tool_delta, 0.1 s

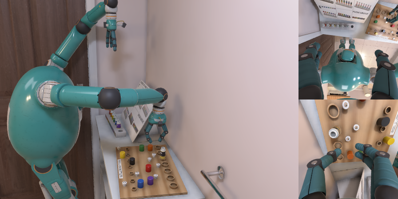R 46 614 1215, -7 100 0, -98 -7 -19, 33, tips 0 -25 145, 12 24 147, -12 24 147. L -203 195 1502, 0 100 0, 33 0 -94, 126, tips 0 75 145, 12 -74 147, -12 -74 147. Base. Camera 723, 1 32 95, 100 -3 0

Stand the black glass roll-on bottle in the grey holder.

R529474501501501501501t500500500i500500500m500501500 L500500500 B500500500
